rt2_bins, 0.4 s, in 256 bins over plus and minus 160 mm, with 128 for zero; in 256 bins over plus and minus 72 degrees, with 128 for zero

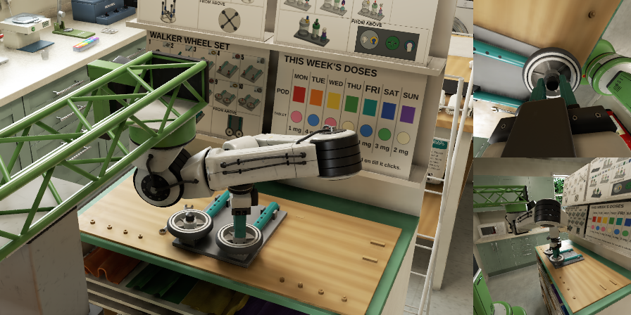R 565 -72 103, 0 0 -100, -87 -50 0, 30. Base. Camera -693 -661 1059, 80 38 -47, 43 -90 1

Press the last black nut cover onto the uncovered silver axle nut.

0 128 128 133 128 128 128 156 128 128 128
